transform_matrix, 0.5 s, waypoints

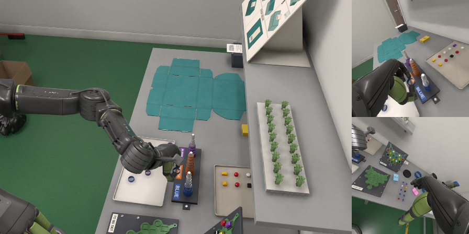R 445 -103 333, 0 0 -100, 100 0 0, 96, tips 15 -12 123, 21 106 124, 4 106 125, -13 107 122, -28 104 102. L 620 283 111, 31 6 -95, 1 -100 -6, 11, tips 17 -25 107, 18 -59 108, 7 -44 69, -10 -41 61, -21 -40 55. Base. Camera 787 -288 913, -21 69 -69, 95 30 1
right matrix: 0.000 1.000 -0.003 0.445 1.000 0.000 -0.001 -0.103 -0.001 -0.003 -1.000 0.333; gripper: 0.096; thumb: 0.015 -0.012 0.123; index: 0.021 0.106 0.124; middle: 0.004 0.106 0.125; ring: -0.013 0.107 0.122; little: -0.028 0.104 0.102
left matrix: 0.952 0.012 0.305 0.620 -0.007 -0.998 0.062 0.283 0.305 -0.061 -0.950 0.111; gripper: 0.011; thumb: 0.017 -0.025 0.107; index: 0.018 -0.059 0.108; middle: 0.007 -0.044 0.069; ring: -0.010 -0.041 0.061; little: -0.021 -0.040 0.055
base: 0.000 0.000 0.000

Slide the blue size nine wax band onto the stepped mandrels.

right matrix: 0.000 1.000 -0.001 0.445 1.000 0.000 0.000 -0.104 0.000 -0.001 -1.000 0.333
left matrix: 0.953 0.012 0.302 0.659 -0.009 -0.998 0.070 0.281 0.302 -0.069 -0.951 0.131; gripper: 0.008; thumb: 0.017 -0.026 0.106; index: 0.019 -0.056 0.107; little: -0.021 -0.040 0.056
